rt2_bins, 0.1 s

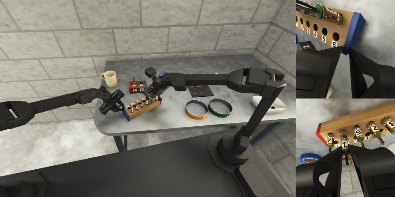R 414 -155 111, 47 19 -86, -38 92 0, 13. L 399 23 56, 20 -47 -86, -34 79 -51, 16. Camera -128 -17 658, 68 -15 -72, -21 -98 0

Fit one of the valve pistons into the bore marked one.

0 128 128 135 127 128 129 218 128 128 128 128 128 128 194
